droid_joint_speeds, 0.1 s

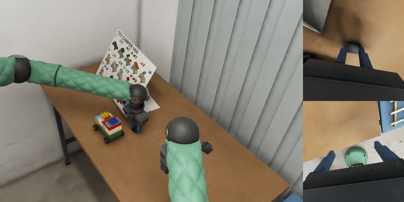R joints 63 36 -63 109 -108 106 -115, 732 -105 255, 0 0 -100, 0 -100 0, 110. L joints 52 46 -66 86 65 -83 55, 825 348 15, 0 0 -100, 34 -94 0, 31. Torso joints 728. Base. Camera 407 -499 993, 38 66 -65, 89 -46 5

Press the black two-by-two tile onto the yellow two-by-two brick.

[0.00, 0.00, 0.00, 0.01, 0.00, 0.00, 0.00, 0.00, 0.18, 0.19, -0.01, 0.31, 0.19, -0.15, 0.07, 1.00, -0.002, 0.000, 0.000, 0.00]
